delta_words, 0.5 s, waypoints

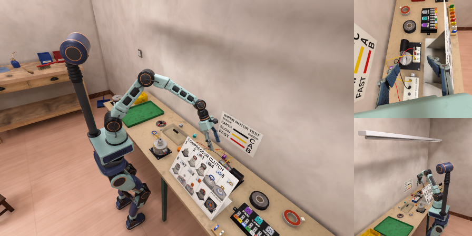R 284 779 791, 43 84 -35, -57 -5 -82, 90. Base. Camera 1048, 3 59 81, 100 -5 0

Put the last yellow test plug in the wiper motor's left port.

done
